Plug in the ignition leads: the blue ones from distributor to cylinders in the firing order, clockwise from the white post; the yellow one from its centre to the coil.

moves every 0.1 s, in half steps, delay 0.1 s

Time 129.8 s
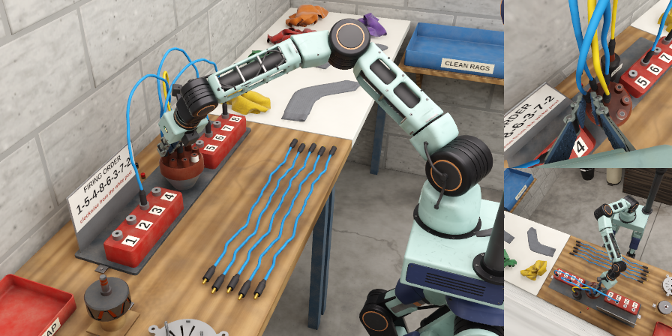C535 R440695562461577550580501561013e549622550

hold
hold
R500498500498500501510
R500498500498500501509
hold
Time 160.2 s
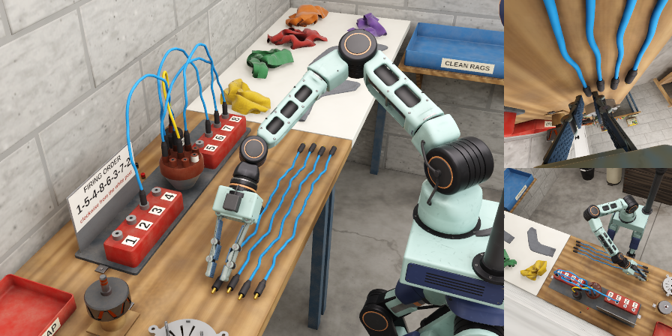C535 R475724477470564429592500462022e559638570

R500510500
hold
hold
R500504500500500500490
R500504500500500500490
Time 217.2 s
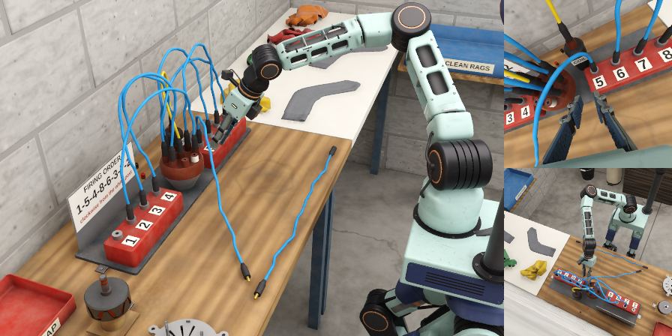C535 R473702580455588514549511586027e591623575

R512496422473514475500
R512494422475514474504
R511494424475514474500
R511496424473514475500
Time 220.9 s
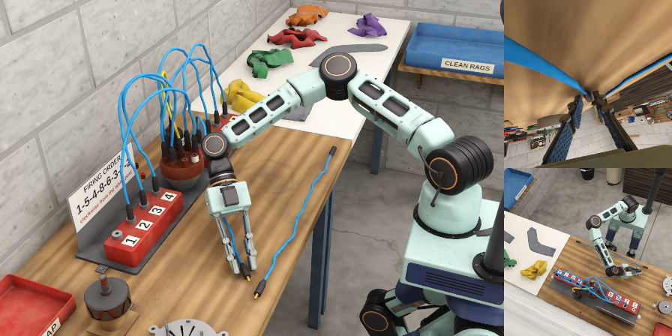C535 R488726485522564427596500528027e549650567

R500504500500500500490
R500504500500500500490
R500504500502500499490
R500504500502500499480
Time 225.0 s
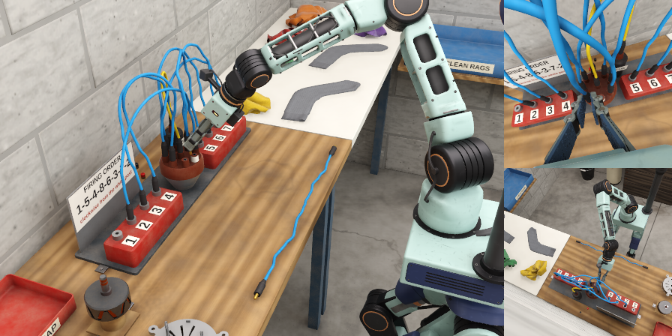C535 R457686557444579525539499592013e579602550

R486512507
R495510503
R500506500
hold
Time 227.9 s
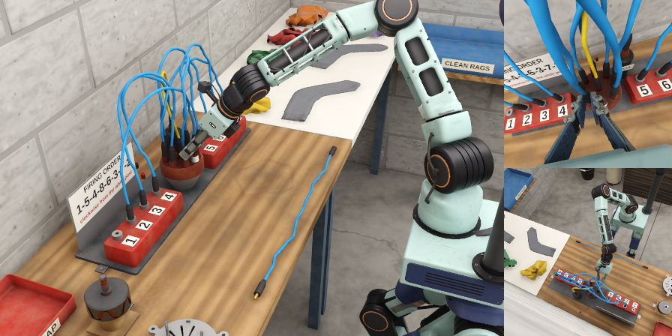C535 R454695558441577523538502592013e575606553

hold
hold
hold
R508500498499502498500
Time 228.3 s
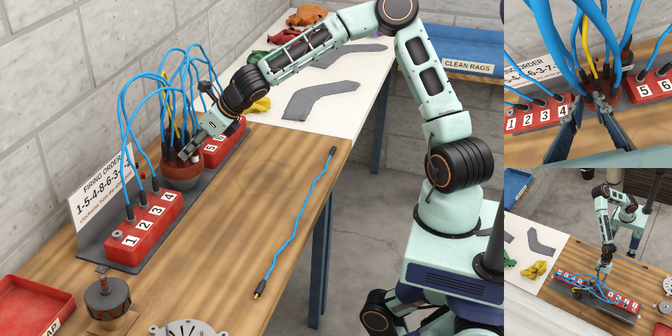C535 R454694558441577523538502592024e575606553

R521496492497502499500
R534492482495504498500
R546492472488508494500
R549496464484512490500
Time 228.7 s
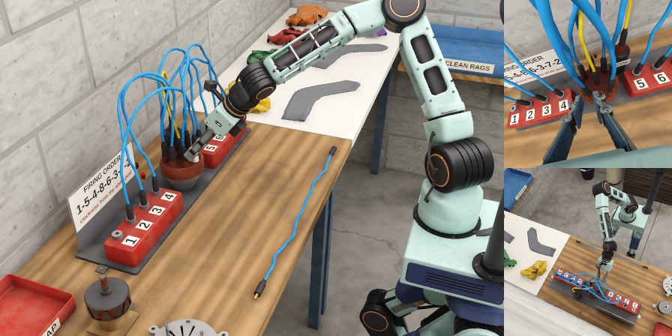C535 R460693555442579522541504591024e578603552

R540500459479516488500
R531506452473518486503
R523510450473518484500
R521510450473520484500
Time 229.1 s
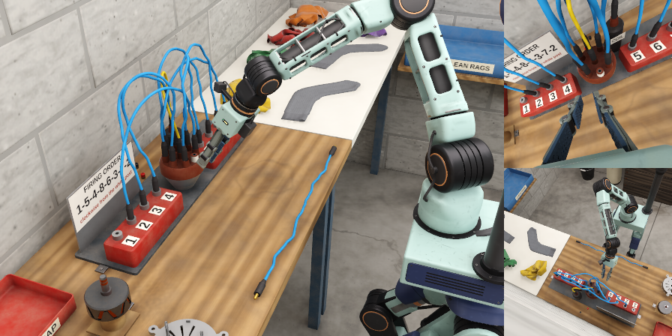C535 R469694545453587513554516582027e582602552

R519508451473520486500
R520510453473520486500
R519510451471520485500
R519508451471518485504
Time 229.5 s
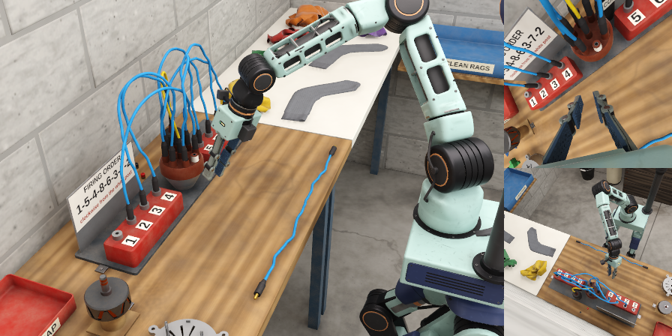C535 R472695535463593503567524570027e580603553

R520508453473518484500
R519508451473520486505
R519510451473520486500
R521510450471520485500
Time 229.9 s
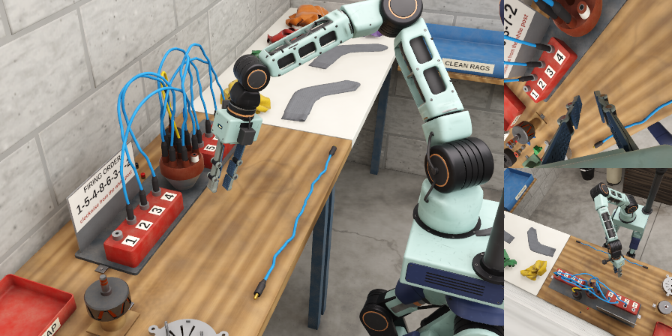C535 R477698523474595486581530551032e577607556

R519508451471520485500
R521510450473518486500
R523512445473518486500
R524516442473520484500
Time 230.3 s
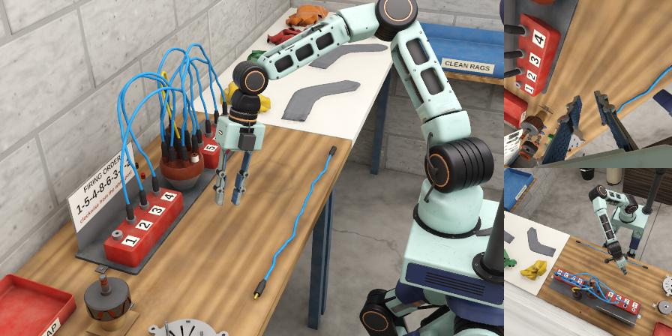C535 R481699513480594472589530535032e576610558

R524516442471520485500
R524516442472520487500
R525516442472520487500
R523516441473520484500
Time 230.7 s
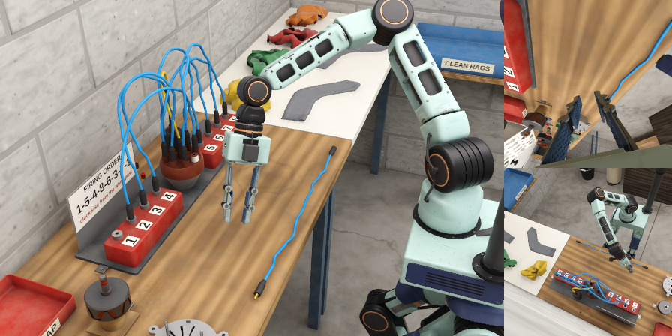C535 R487703498484587453596524512032e575614562

R522516443473520484500
R523518441472520487500
R525516442472520487500
R523516445473518486500
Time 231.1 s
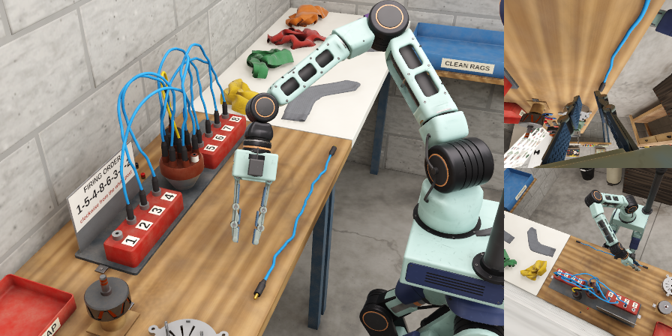C535 R491707487485578440599515495032e574618565

R522520448473518486500
R517524457477516489500
R511530473482512491500
R507530486488508494500
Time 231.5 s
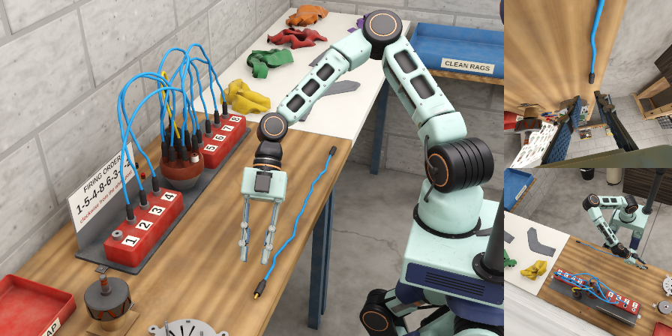C535 R496712476483567428598503480032e572627571

R502524495492506497500
R500514500
hold
R500502500
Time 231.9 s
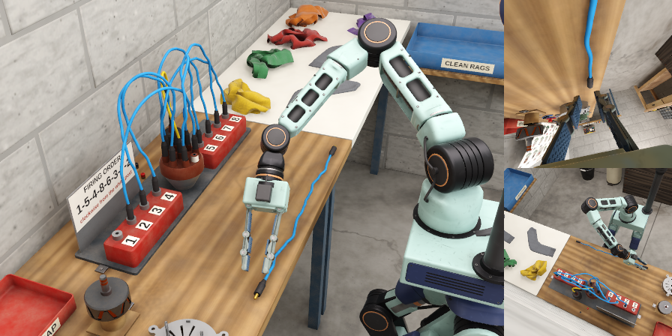C535 R496716475482564426597500477032e572631573

hold
hold
R506504493500508500500
R512510488499516498495
R513512485500520500500
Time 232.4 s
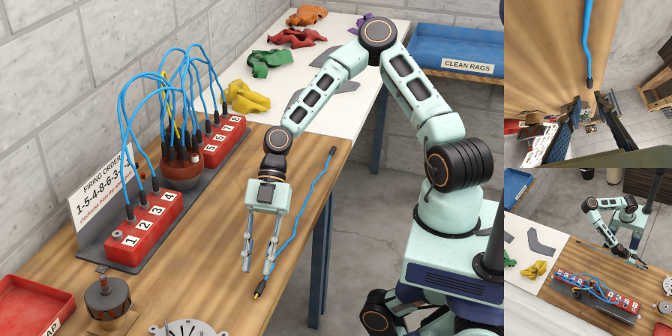C535 R497717474478564427596500471029e572630573

R512514488500520500500
R507518492500512500500
R501524497
R500530500
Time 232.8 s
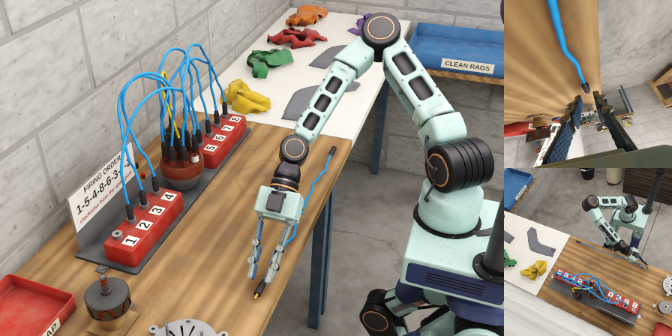C535 R499720472471564429593500462027e573627572

R500530500
R500520500
R500510500
R500504500
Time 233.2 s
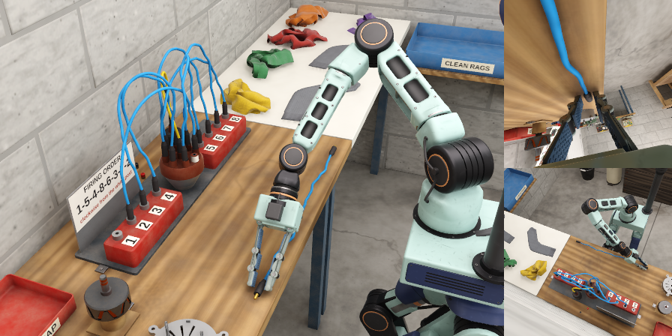C535 R498725472471564429593500463027e570631573

hold
R500504500502500499490
R500504500502500499490
R500504500502500499490
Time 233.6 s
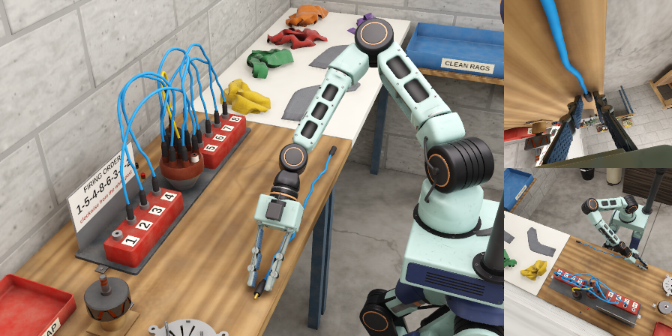C535 R499725472471564429593500463023e570631572

R500504500500500500481
hold
hold
hold
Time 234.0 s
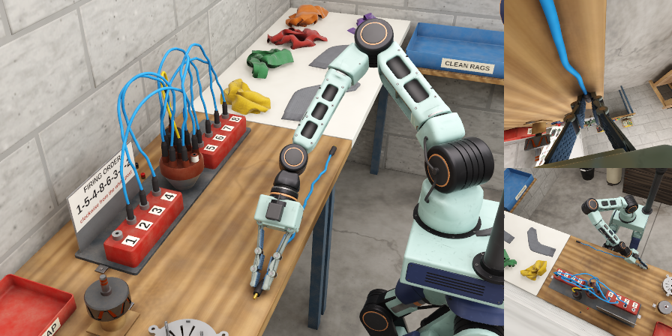C535 R499726472471564429593500463014e570631572

hold
hold
hold
R500494500504498500500
R500484500510494502500
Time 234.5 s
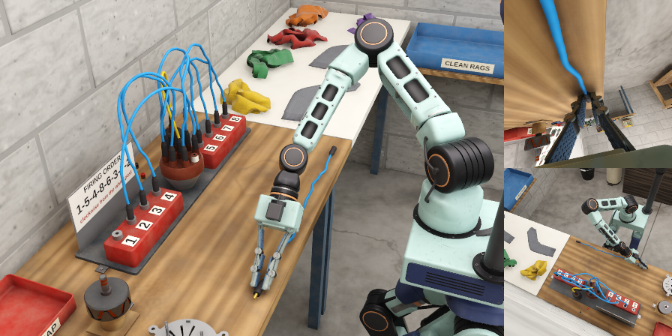C535 R499726472471564429593500463013e570630572

R500464500516488506500
R496452502520482510500e513436461
R491452504525480510500e508436452
R480458505527478511500e499442447
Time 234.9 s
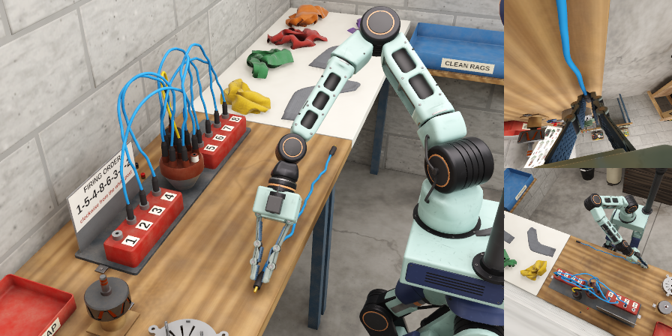C535 R498719472474571434595508471013e571620565

R467468509527478511500
R457480512527478511500
R451486514527478511500
R450488515530478512500
